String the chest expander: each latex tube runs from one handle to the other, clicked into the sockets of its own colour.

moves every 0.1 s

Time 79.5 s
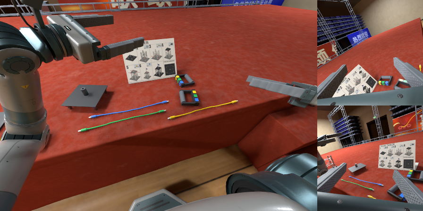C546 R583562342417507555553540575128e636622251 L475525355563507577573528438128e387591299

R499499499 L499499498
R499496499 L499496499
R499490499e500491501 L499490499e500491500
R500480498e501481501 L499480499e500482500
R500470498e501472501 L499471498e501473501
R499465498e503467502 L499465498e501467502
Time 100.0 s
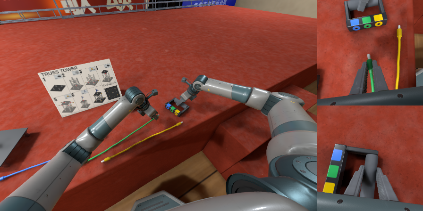C546 R538657405471591531573500569033e621585329 L497648366531591527566500425014e415619294

L560504538501495500500
L551516534
L540526527
L524525517
L512517509
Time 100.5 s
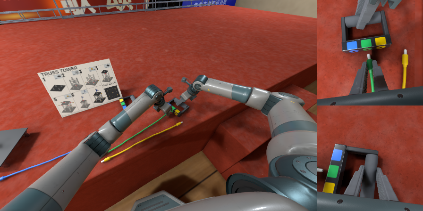C546 R538657405471590531573500569033e620585329 L514655377530591529569500427014e434615301

L503507503
hold
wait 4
L499499499
L498499499
hold
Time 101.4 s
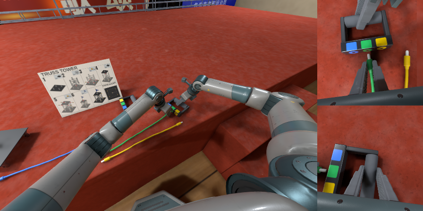C546 R538657405471591531573500569033e621585329 L514656378530591529569500427014e435615300

hold
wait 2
L503498503500499500500
L507498507
L511498511
R499499498 L513498512
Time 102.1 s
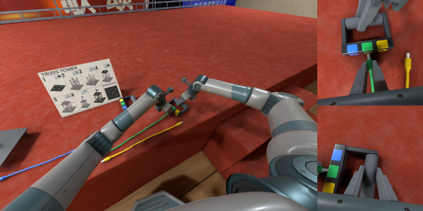C546 R538657405471591531573500569033e621585329 L516656380530591529569500428014e437614301

R495500495498500501500 L515496512501500499500
R489500492497500502500 L515494511503500498500e511490507
R482501487496499504500 L517492511504500496500e506490506
R479501485496499505500 L517491509505501495500e503492505
R477501484495498505500 L517490509e502493504
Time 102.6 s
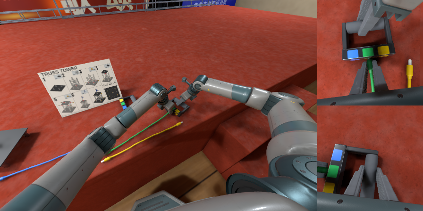C546 R538657406471591531573500568033e621585329 L519656382529591529570500428014e440610304

R478501484 L516491508
R486501489497499502500 L512494505504501496500
R492500493499499501500 L507497502503500497500
R496500496500499500500 L501499498502500497500
R500500498501500499500 L496500494501500498500
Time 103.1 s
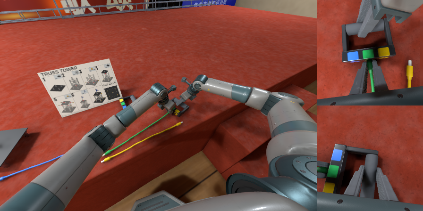C546 R537657405470591530573501569033e620585329 L519655383529591529570500428014e439609305

R501499499 L495500494
hold
L496499496500500500500
hold
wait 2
L496499496500500500517
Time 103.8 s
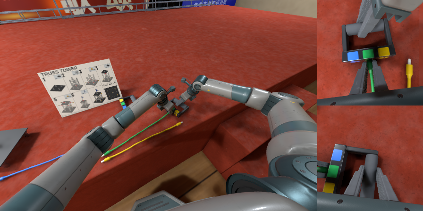C546 R537657404470591531572500569033e620585329 L519656382531591530569500428014e437610304

hold
hold
hold
hold
hold
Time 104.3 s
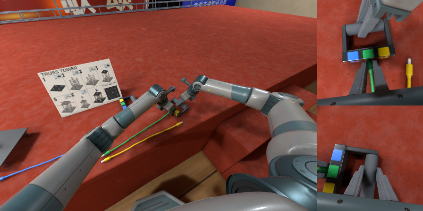C546 R537657405471591531573500569033e621585329 L518656382531590530569500428029e437611304

L498498498
hold
L498490498
L495473495
L485462490500501500503
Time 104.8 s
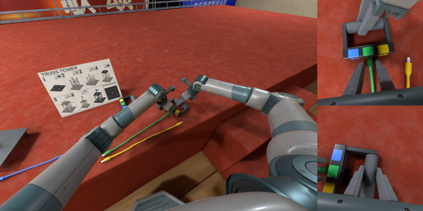C546 R538657405471591531573500569033e621585329 L517654381530591530569500428031e436610304

L470462483500502500500
L455473477500503500504e458502493
R499499499 L444484472500504500500e448509485
L438492470499505500504e443512479
L434497469499506500500e440511476
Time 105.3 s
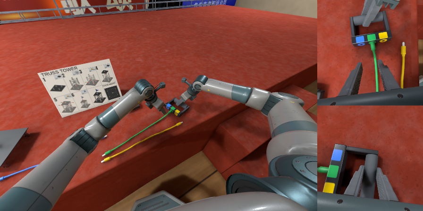C546 R538657405471591531573500569033e621585329 L502644373532590529567500426042e420611301

L433499468499506500503e440510473
L433499468500506500500
L433499468500505500504
L433500468500505500500
L432500468499506500504
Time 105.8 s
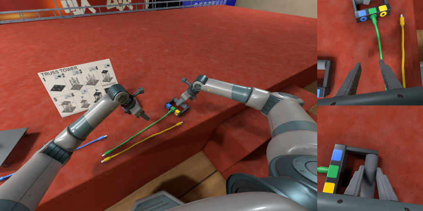C546 R538657405471591531573500569033e621585329 L477643362534590527561501421049e396614290

L433499468499506500500
L433499469499506500500
L433499468500506500500
L433499469500506500500e451494455
L433499469500505500500
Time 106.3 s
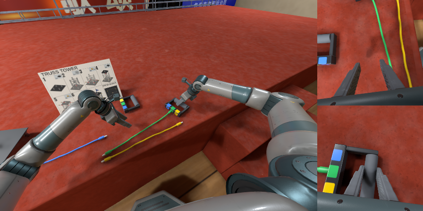C546 R538657405471591531573500569033e621585329 L451643350536590524555500416053e375612274

L434499468500505500503
L433499469500505500500
L433499468500506500500
L433499469499506500500
L444498473
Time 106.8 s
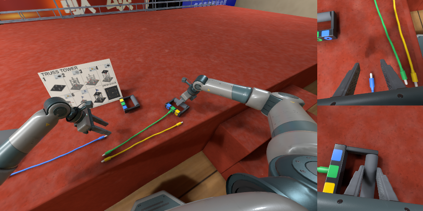C546 R538657405471591531573500569033e621585329 L426643339538590522549501413056e358607254

L463499482499503500500
hold
hold
hold
hold
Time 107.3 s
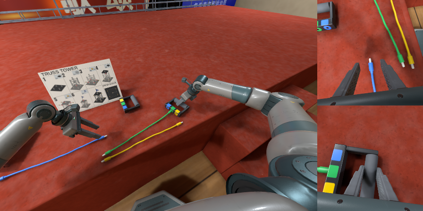C546 R538657405471591531573500569033e621585329 L417643334538590520547500411056e353604248

L498516498500500500478
L498532498
L498542498
L499539498
L499528499
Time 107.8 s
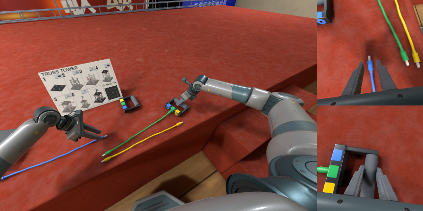C546 R538657405471591531573500569033e621585329 L416653334538590519546499411034e355608245

L500518499501500500500
hold
L500504499
hold
L499500499500500500466
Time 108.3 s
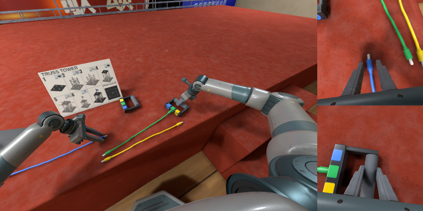C546 R538657406471591531573500569033e621585329 L416658334538590520546500411034e356609244

hold
hold
hold
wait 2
L499482499
L502466500
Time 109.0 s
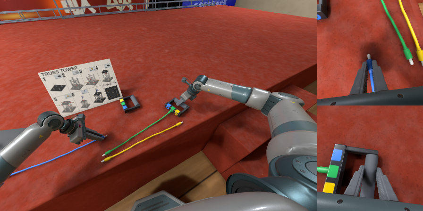C546 R538657406471591531573500569033e621585329 L416658334539590520546500411013e355609244

L516461509500498500500
L535469518500497500500
L551482527500496500500
L560492532500495500500
L563497533500495500500e543517552
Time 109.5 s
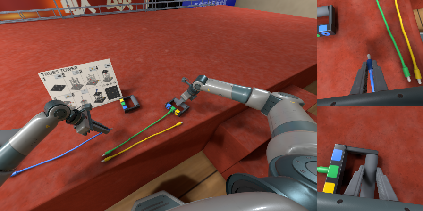C546 R538657405471591531573500569033e621585329 L428647341538590521550500413013e361609256

L564499534501494500500
L565499534501494500500
L565499534501494500500
L565499534501494500500
L565499534501494500500
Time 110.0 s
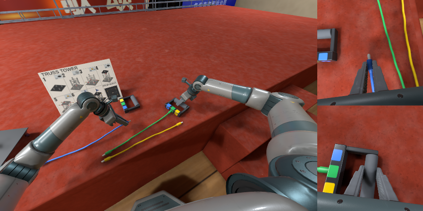C546 R538657405471591531573500569033e621585329 L453648354536590524556500417013e378614275

L564499534501494500500
L564499534501494500500
L564499534501494500500e559500539
L564499534501494500500e561497537
L564499534500494500500e563495534
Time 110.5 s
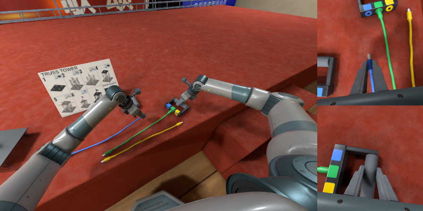C546 R538657405471591531573500569033e621585329 L477648368534590527562500422013e400614291

L564499534501495500500
L564500534501495500500
L561504533501495500500
L551515529501495500500
L539526524
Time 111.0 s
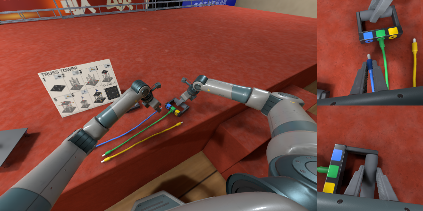C546 R538658405471591531573500569033e621585329 L501649381532590529567500426013e423610302

L523526515
L511517507
hold
hold
hold
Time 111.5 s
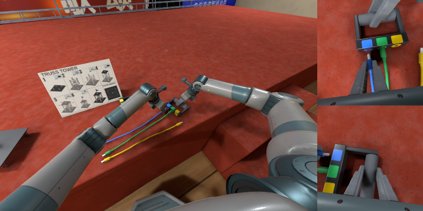C546 R538658405471591531573500569033e621585329 L507656385531590530569500427013e430611303

L500499499
L501499500
L504499503
L509499507500499500500
L512498510
R499499498 L514498512
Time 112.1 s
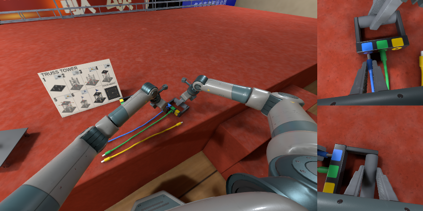C546 R538658405471591531573500569033e621585329 L509656387531590530569500428013e433610304

R494500496499498501500 L514496512501500499500
R489500492498497502500 L516493511503500497500
R482501487497494503500 L518491510504501496500
R478501484497493503500 L519490509505501495500
R476501483 L518489508506501494500
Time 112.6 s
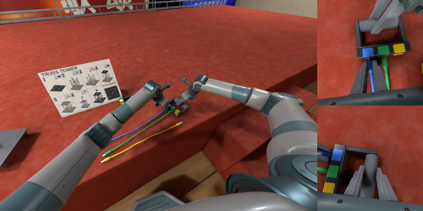C546 R538657406471591531573500568033e621585328 L512656390530591529569500428013e437607306

R477501484 L517490507506501494500
R485501489498495502500 L512493504504501495500
R491501493498497502500 L507496502502501496500e505504498
R496501496499498501500 L501498497501500498500
R500500498500499500500 L496499494
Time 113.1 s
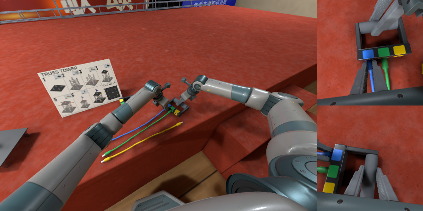C546 R537657405471591531573500569033e620585328 L512656390530591529569500428013e437607306

R501499499 L495500493501500499500
hold
hold
hold
L496500497499500501517
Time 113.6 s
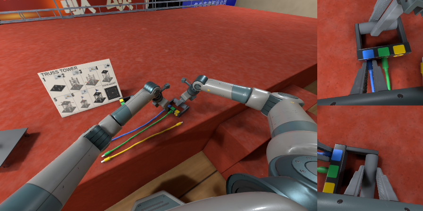C546 R537657405470591530572500570033e621585328 L512656389532590531569500428013e435609305

hold
hold
hold
L498496498
L497483497
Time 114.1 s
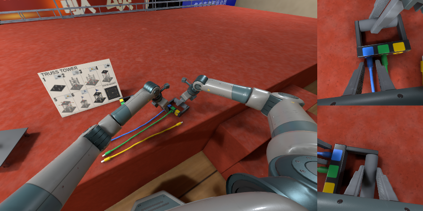C546 R538657405471591531572500569033e621585328 L511656389531590530569500428030e435609305

L496469493500501500506
L501462486500502499500
L508465477500505499512
L521476465500508499500
L531485457501511499508
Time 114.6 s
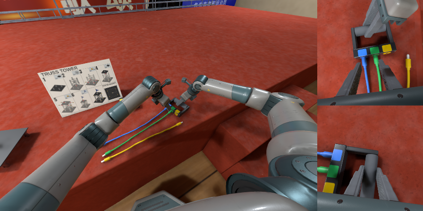C546 R538657405471591531572500569033e621585329 L514644382533590529566500424056e432606306

L538493450501512499500e510513493
L540496448501513499500e513515492
L541497447500514499500
L539498449500513499500
L529499462500510499500
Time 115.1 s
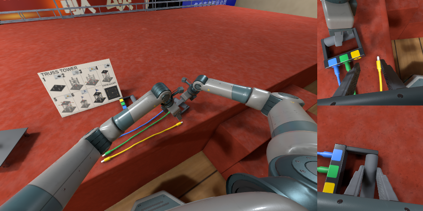C546 R538657405471591531572500569033e621585329 L529643363538589524552500414056e436611303

hold
L506499490
hold
hold
hold
L499515498500500500478
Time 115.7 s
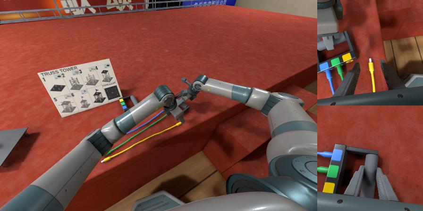C546 R538657405471591531572500569033e621585329 L532643359540589522549500413056e437613303

L499531498
L499540498
L499538499
L499528499
L499518499
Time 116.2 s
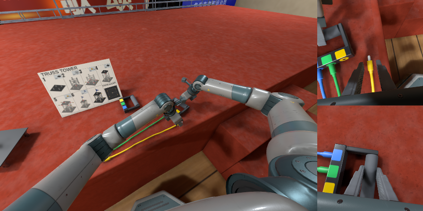C546 R538657405471591531572500569033e621585329 L532655359540589522549500413034e436617299

hold
hold
hold
L499500499500501500466
hold
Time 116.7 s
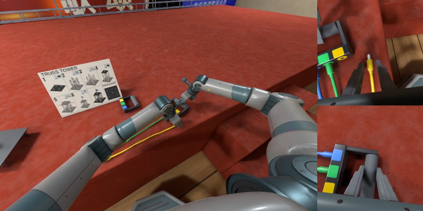C546 R538657405471591531572500569033e621585329 L532658359540589522549500413028e436618298

hold
hold
hold
hold
L496484499e500497502
L492472500500499500500
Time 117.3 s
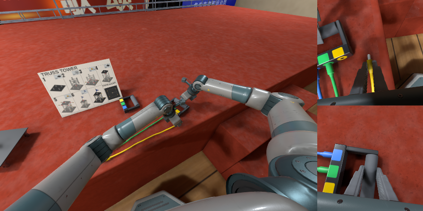C546 R538657405471591531572500569033e621585329 L531657359540589522548500412013e436618298

L485469507500493500500
L479478514500487500500
L474489522500482500500
L472498526500481500500
L479510526501484500500
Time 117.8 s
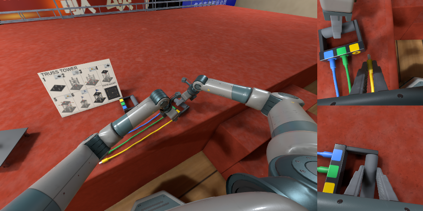C546 R538657405471591531572500569033e621585329 L524650364536589527561500421013e433616300

L489519523501488500500
L496519516
hold
hold
L500501500500499500500
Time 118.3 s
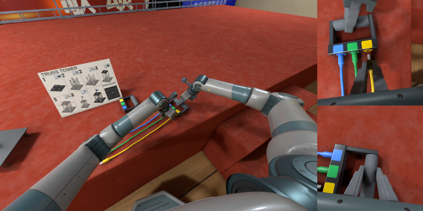C546 R538657405471590531572500569033e621585328 L521655371533589532569500427013e434617299

hold
L500499499
hold
L500498499
L504498502
L508499506
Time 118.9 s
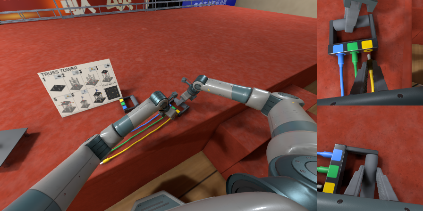C546 R538657405471590531572500569033e621585329 L522656371533589532569500428013e435617299

L511499510
R499499498499501500500 L513499512
R495500496498502502500 L514496512502501499500
R489500492496503503500e496500503 L515494511503501498500
R484501488495504505500 L516492510504501496500
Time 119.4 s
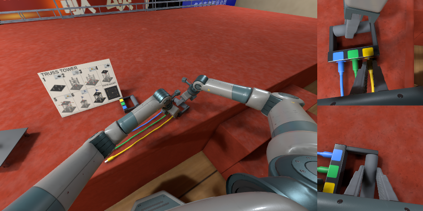C546 R538657405471590531573500569033e621585328 L526656375532589531569500428013e439614301

R480501485493505506500 L516490509505501495500
R480502486494505506500 L515491507
R481501486
R486501490497503503500 L510495505504501496500
R492500494499501501500 L506498502502501497500
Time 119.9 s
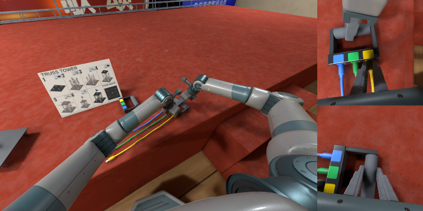C546 R537657405469591529573503568033e620584329 L526655375532589532570501428013e440614302

R497500497501500499500 L500500498501501498500e500505496
R500499499502499498500 L495501494
R501499499 L494501494500501499500
L495501494
hold
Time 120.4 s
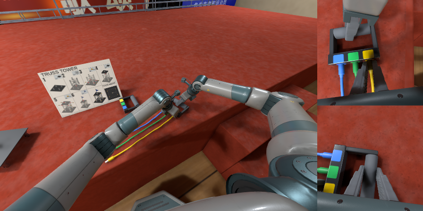C546 R537657405471591530573501569033e620584329 L526656375534588532569500428013e439616300

hold
R503500502501500499533 L496500496499500501517
hold
L497499497
R499499499
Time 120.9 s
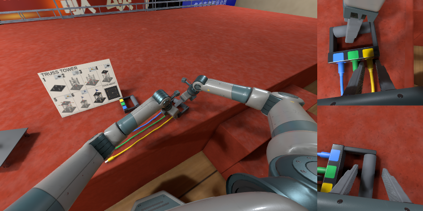C546 R538658405471591531573500568066e621585329 L525656374533589532569500428030e439616300

L499496498
L497481496
L493466495500499500504
L485460498500495500500
L476466503499489500505
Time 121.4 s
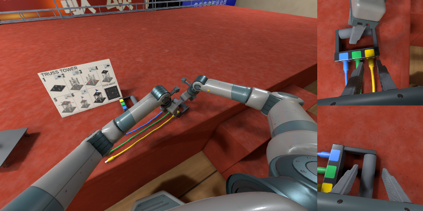C546 R538658405471591531573500569066e620585329 L523647373532589533571500429040e437614302

L468477510499483500500
L462486515499479500506
L458492518500477500500
R500496499 L456494519500476500505e482492504
R499480498 L456495519500475500500e482491505
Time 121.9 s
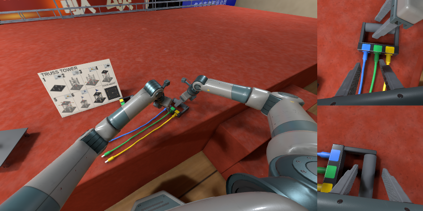C546 R538658405471591531573500569066e620584329 L508643380522589539587499452051e432612302

R497462496500499500500 L455495519500474500506e484490505
R488453484500495500500 L456496518500474500500e483486507
R477455470500490500497 L456496518500475501505e483483508
R465465455500484500500 L456496518500475501500e480477510
R457474446499480500500 L456495518500475500504e483477510
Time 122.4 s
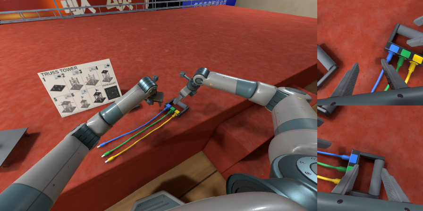C546 R531643397468590528565499576063e622579329 L492641387508589544599500483066e424606305

R453481440499478500500 L455495518500475500500e482474511
R451484437499478500500 L455495518500475500500e486477509
R450486436500478500500 L455495517500475500500e489478509
R450486435500478500497 L455495517500475500500e490477509
R451486435500477500500 L456495516500475500500e493479509
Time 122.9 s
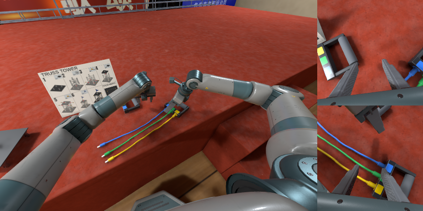C546 R512637373462591518541499591060e619579332 L475640394493590544599500517066e418598308

R451486436499477500500 L456495517500475500500e495478509
R451486436499477500500 L456495516499475500500e499481508
R451486436499478500500 L458495515500476500500e500480509
R451486435499478500500 L469496510500482500500e501485507
R452485435500478500497 L481497506
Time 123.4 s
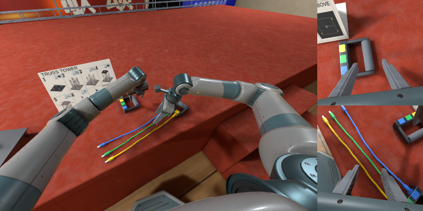C546 R494632349458591506512500599060e607581339 L460639400480590539589500545066e416590311

R452485435500477500500
R452486435500477500500
R452486436499477500500e440504522
R452486436499478500500e436502521
R452486435499478500500e432500519
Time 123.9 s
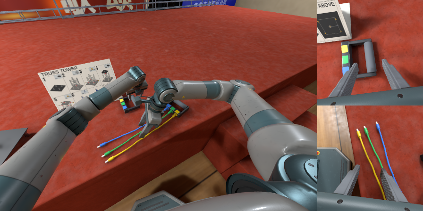C546 R476627325459591493482500598057e586583348 L459639401479590539588500548066e416589312

R453486435500478500500e429498517
R453486435500477500500
R453486436500477501500
R453486436500477500500
R456487439500479500500
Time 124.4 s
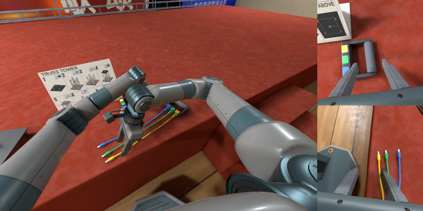C546 R458622301463591481454500589057e557582353 L459639401479590539588500547066e417589312

R467489454500485500500
hold
hold
L501499499
R500499498
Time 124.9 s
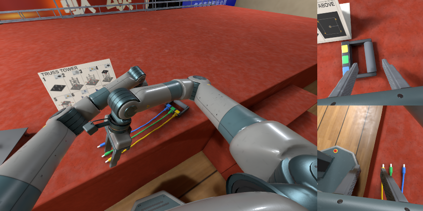C546 R451620292465591477445500584057e542581353 L459639401479590539588500547066e417589312

hold
L499501501500500500503
L492515513
L486531526500499500500
L482545533
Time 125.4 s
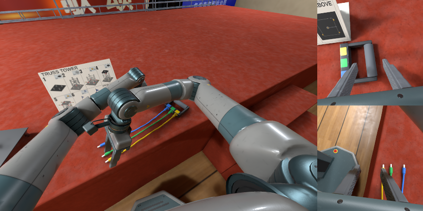C546 R451620292465591477445500584057e542581353 L457644405479590538588500548069e418589312

L484549531
L488540521
L494527510
R500499499500499500500 L497514503
hold
